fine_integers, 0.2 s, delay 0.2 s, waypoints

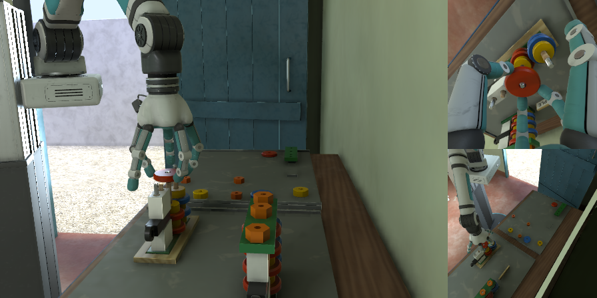R 295 -566 147, 0 0 -100, 88 -48 0, 52, tips 0 -34 146, 89 -29 145, 20 28 146, -20 27 146, -89 -29 145. Base. Camera 213 -1340 358, 24 95 -22, 97 -25 -3
29533,-56612,14665,-27008,-16038,38,5170,0,-3379,14557,8948,-2901,14488,1984,2795,14561,-1979,2700,14638,-8949,-2877,14517,0,0,0

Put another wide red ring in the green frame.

29533,-56667,10467,-26942,-16145,29,3742,0,-2706,14323,9007,-2908,14487,1712,2347,14397,-1580,2100,14438,-9036,-2914,14443,-25,80,0
